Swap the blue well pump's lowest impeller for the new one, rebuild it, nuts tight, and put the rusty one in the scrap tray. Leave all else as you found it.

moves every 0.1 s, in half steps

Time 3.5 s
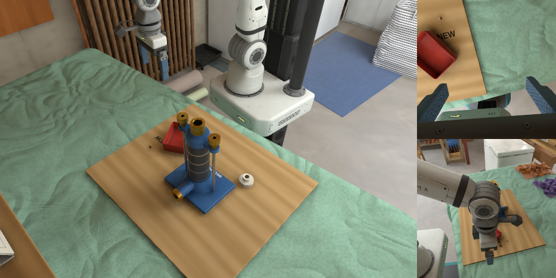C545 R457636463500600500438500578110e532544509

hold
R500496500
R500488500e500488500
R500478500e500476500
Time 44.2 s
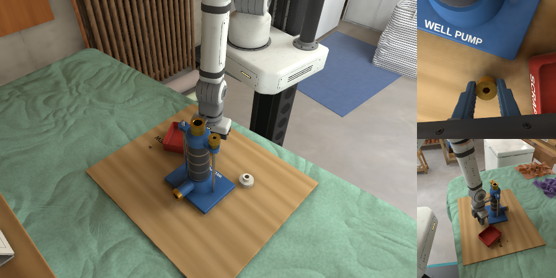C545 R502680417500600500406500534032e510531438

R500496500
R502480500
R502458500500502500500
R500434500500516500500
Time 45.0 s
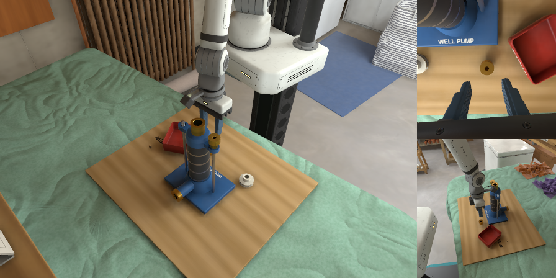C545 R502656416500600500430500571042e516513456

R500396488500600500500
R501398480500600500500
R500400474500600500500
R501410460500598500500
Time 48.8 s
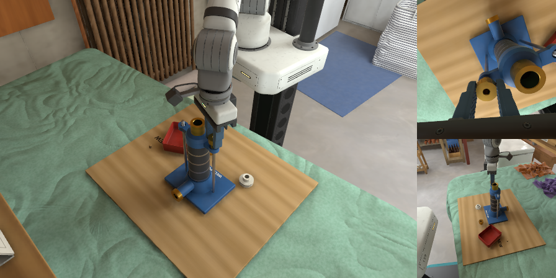C545 R504630377500600500446500584026e522516451

R503500504500396500500
R503500504500396500500
R503500504500396500500
R503500506500396500500
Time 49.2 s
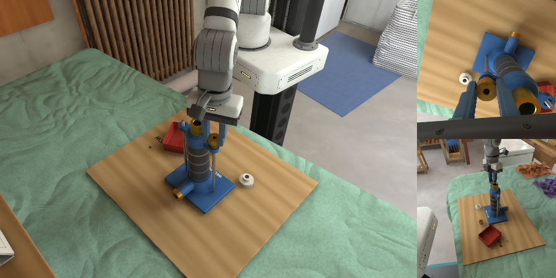C545 R504630376500600500402500521026e522516451

R501500506500396500500
R501500506500396500500
R501500506500396500500
R501500504500396500500
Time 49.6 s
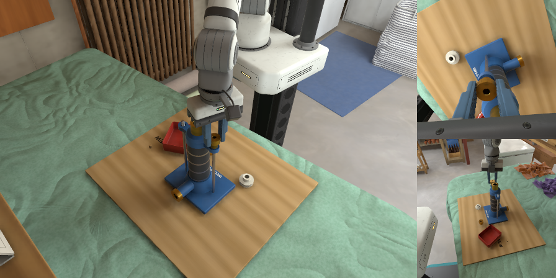C545 R504630377500600500415500447026e522516451

R499500504500396500500
R499500504500396500500
R499500504500396500500
R499500504500396500500
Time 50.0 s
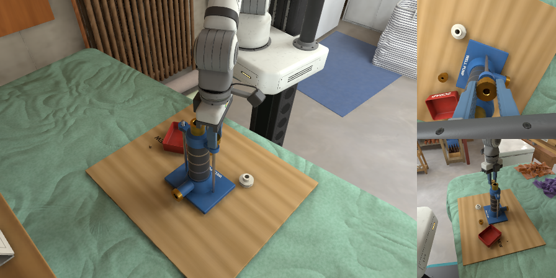C545 R504630377500600500477500403026e522516451

R498500502500396500500
R498500502500396500500
R498498502500396500500
R498498502500398500500
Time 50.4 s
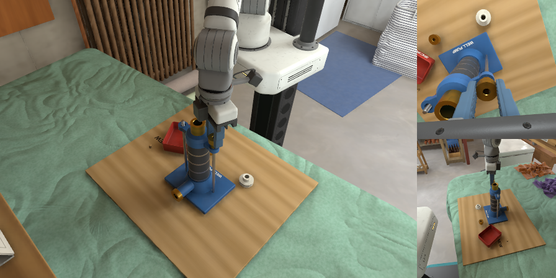C545 R504630377500600500552500415026e522516451

R498498502500398500500
R498498500500420500500
R500500500500460500500
hold
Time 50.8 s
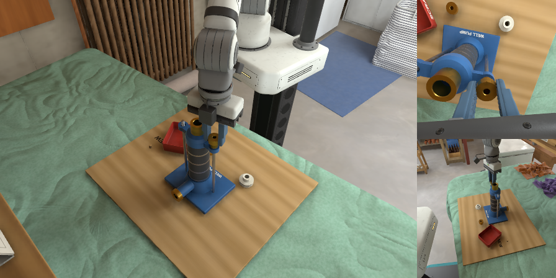C545 R504629377500600500589500455026e522516451

hold
R500500500500506500510
R500500500500518500509
R500500500500552500500
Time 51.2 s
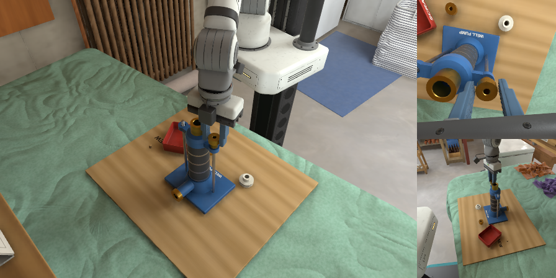C545 R504630377500600500587500451036e522516451

R500498500500586500500
R500498500500600500500
R500500500500602500500
R500500500500604500500
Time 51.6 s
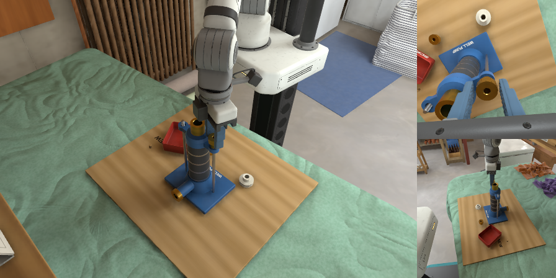C545 R504629377500600500535500406035e522515451

R500500500500604500500
R500500500500604500500
R500500500500602500500
R500500500502602500500
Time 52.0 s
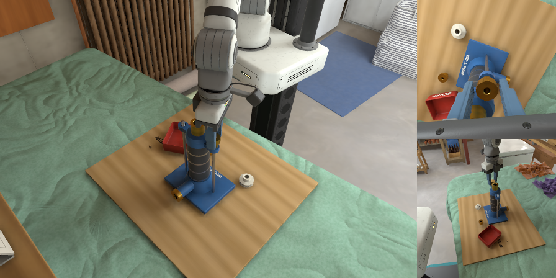C545 R504630377500600499459500409035e522515451

R500498500502604500500
R500500500500604500500
R500500500500602500500
R500500502500602500500
